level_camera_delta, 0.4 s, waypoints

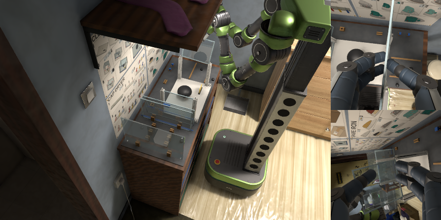R 205 927 1586, -63 42 -65, 22 90 37, 30, tips 0 -24 145, 12 23 147, -12 23 146. L 209 898 1337, -50 85 17, 34 0 94, 0, tips 0 8 144, 12 -6 146, -12 -6 146. Base. Camera 2105, 0 76 65, 100 0 0

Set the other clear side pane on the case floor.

R500500500i500500500m500500500 L490506503498500494501t500481490i500519490m500520490 B500500500
